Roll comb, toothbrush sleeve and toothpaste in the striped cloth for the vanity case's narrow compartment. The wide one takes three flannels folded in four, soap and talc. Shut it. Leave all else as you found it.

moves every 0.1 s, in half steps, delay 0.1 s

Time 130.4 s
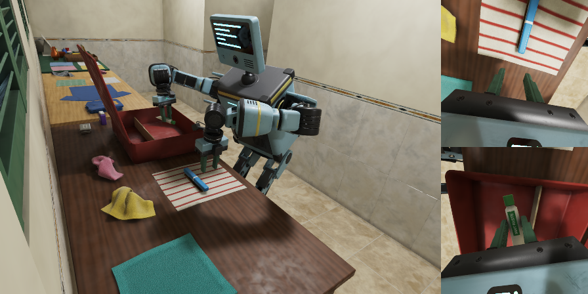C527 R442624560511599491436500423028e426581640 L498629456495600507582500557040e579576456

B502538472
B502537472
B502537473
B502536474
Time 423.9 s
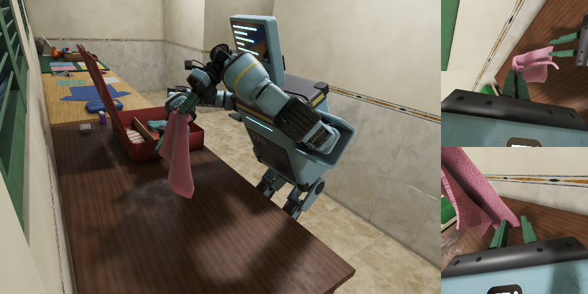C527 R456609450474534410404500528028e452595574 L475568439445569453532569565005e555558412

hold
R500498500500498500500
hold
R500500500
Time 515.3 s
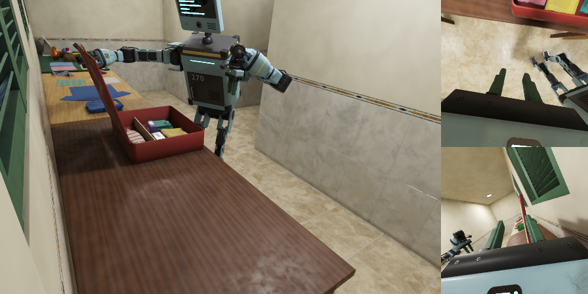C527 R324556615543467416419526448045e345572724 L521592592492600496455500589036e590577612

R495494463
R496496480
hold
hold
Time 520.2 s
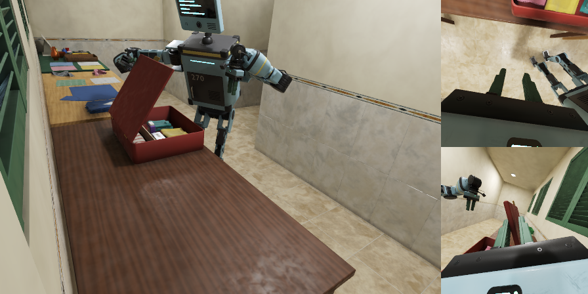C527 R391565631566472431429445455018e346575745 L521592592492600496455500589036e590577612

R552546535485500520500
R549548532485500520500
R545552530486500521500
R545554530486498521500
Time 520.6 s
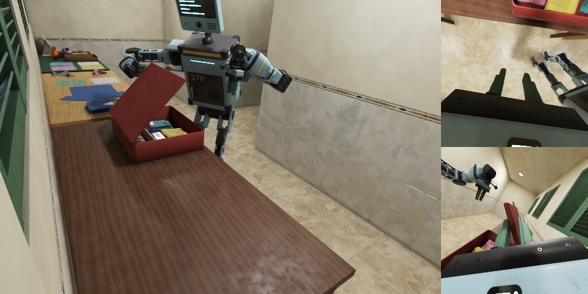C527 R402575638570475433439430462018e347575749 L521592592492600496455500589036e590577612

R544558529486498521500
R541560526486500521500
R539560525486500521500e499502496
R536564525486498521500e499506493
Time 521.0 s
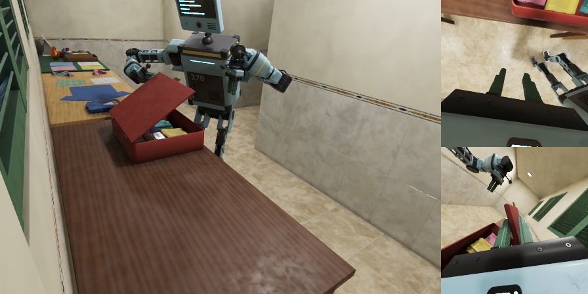C527 R411588644574480435452418470018e347577750 L521592592492600496455500589036e590577612

R533564522485498523500
R531568519486500521500
R528568519486500521500
R524570517486500521500
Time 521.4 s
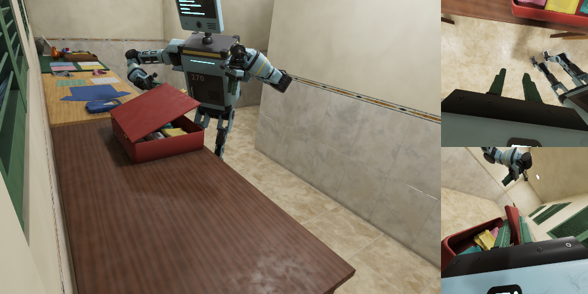C527 R418603649577486437466408479018e347580748 L521592592492600496455500589036e590577612

R521574514486500521500
R519572513486500521500
R514568511488500520500
R512560508488500517500
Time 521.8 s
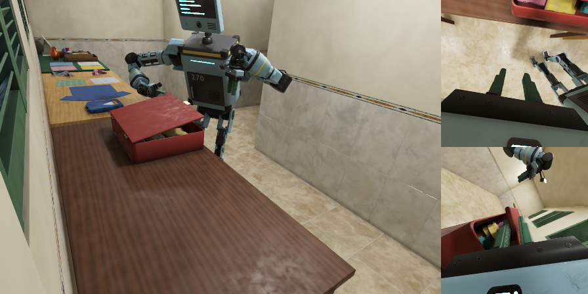C527 R423618652578493438482402488018e348585746 L521592592492600496455500589036e590577612

R508550504490500513500
R505536503495500509500
R501518502497500505500
R501506502
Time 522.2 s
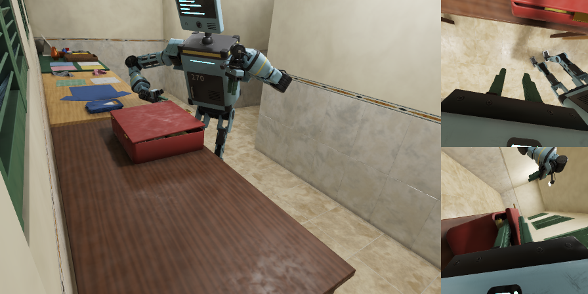C527 R424628653579496438491401494019e348590743 L521592592492600496455500589036e590577612

hold
hold
R498502501500500503500
R498506504498500504500
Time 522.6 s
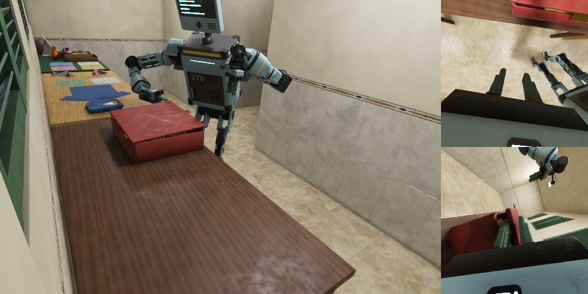C527 R424629653579496439491400495019e348590743 L521592592492600496455500589036e590577612

R498508507497500505500
R496510508497500505500
R493508511497500505500
R492506512
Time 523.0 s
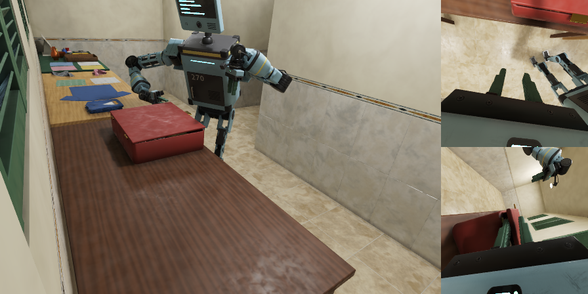C527 R424631654579498439496400497019e348590744 L521592592492600496455500589036e590577612

R493502513
R493502511498500501500
R495502509
R493502508
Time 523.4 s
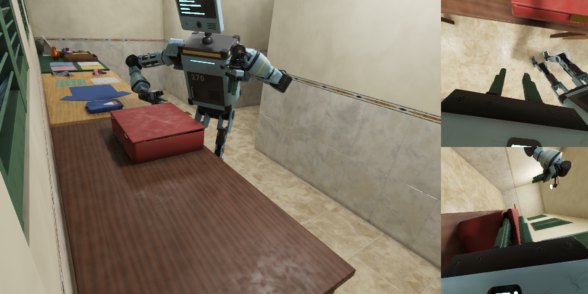C527 R423631656579499439497400499018e348589746 L521592592492600496455500589036e590577612

hold
hold
hold
R492502509
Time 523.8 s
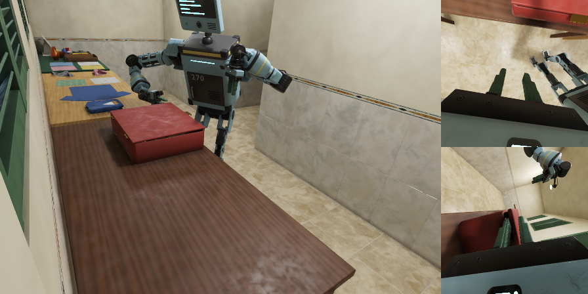C527 R422631657579498439497400499018e348588746 L521592592492600496455500589036e590577612

R486502514
R478500518
R475500520
R475498517
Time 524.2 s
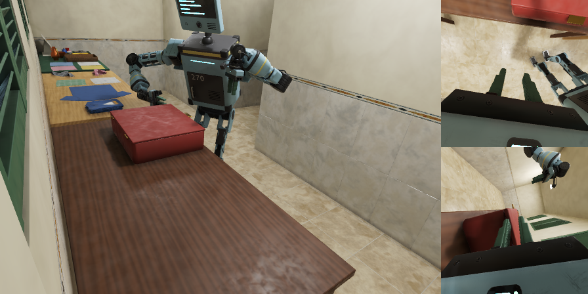C527 R419631660579499439497400498018e348586749 L521592592492600496455500589036e590577612

R477496516
R482496512
R488496510
R494498505
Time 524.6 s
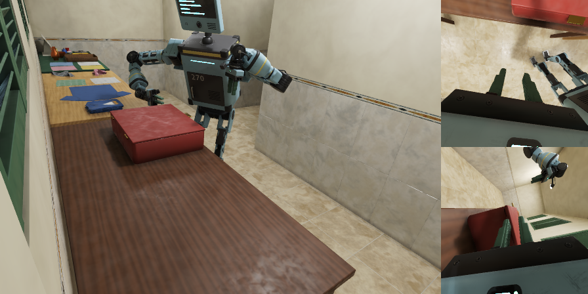C527 R414631663579499439497400498018e349583752 L521592592492600496455500589036e590577612

hold
hold
hold
R486490509500500500540 L500500500500500500540
R471480515500500500540 L500500500500500500540
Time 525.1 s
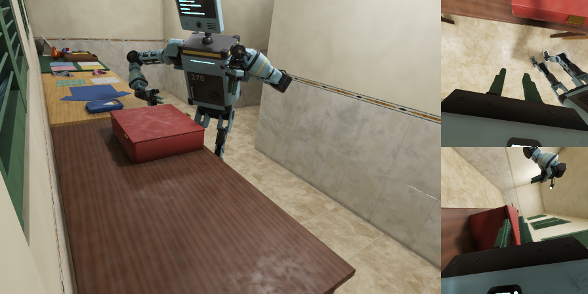C527 R414630664579499439497400498018e349582753 L521592592492600496455500589036e590577612

R458468521500498500540 L500500500500500500540
R452460523500498500540 L500500500500500500540
R450454520500500500540 L500500500500500500540
R451452516500500500540 L500500500500500500529
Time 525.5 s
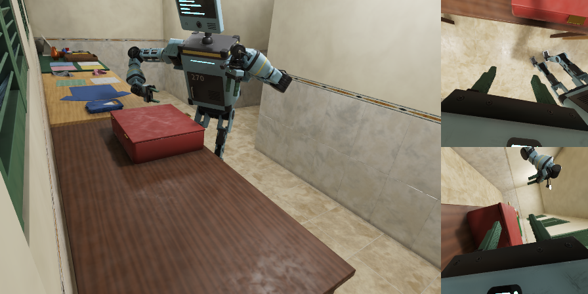C527 R406624668579499439497400498067e350575759 L521592592492600496455500589082e590577612

R453448512500500500529e513468536
R454446507e515476534
R458448503e512476524
R466454502e509480518
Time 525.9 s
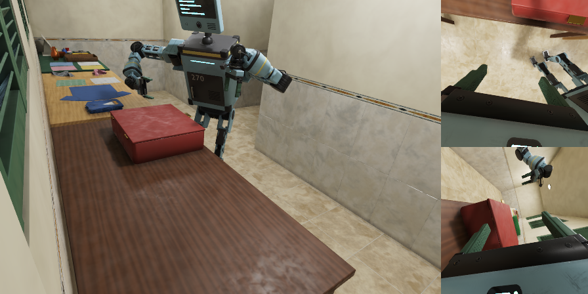C527 R395613671579499439497400498110e353567767 L521593592492600496455500589110e590577612

R474462500
R480472498
R489484499
hold
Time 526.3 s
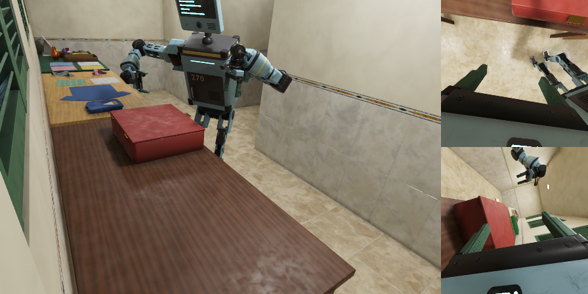C527 R389604672579499439497400498110e355564770 L521592592492600496455500589110e590577612

hold
hold
hold
hold
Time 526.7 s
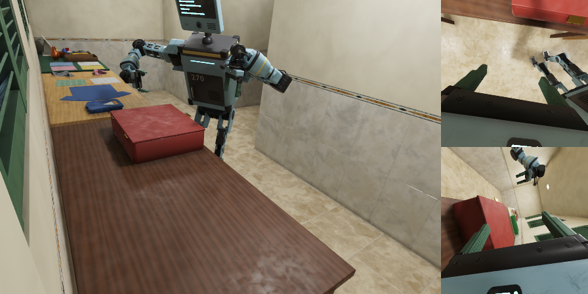C527 R389603672579499439497400498110e355564770 L521592592492600496455500589110e590577612

hold
hold
hold
hold
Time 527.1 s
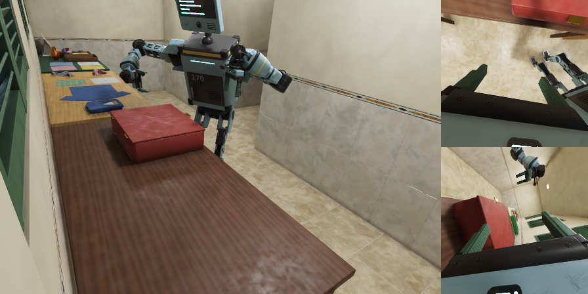C527 R389604672579499439497400498110e355564770 L521592592492600496455500589110e590577612

done
